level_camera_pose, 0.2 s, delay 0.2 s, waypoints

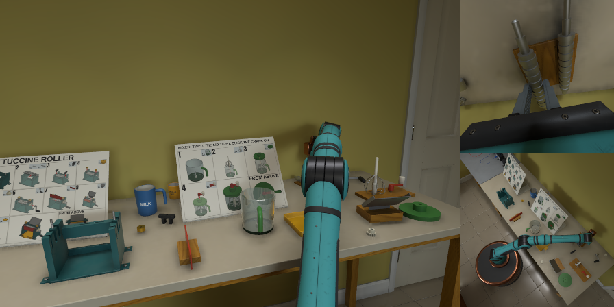R 409 414 1303, -13 94 32, -92 0 -38, 24. Base. Camera 472, -1 23 97, 100 3 0
R602604576487594532408500462024 B500500500

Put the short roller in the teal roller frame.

R595587570497589545411519458000
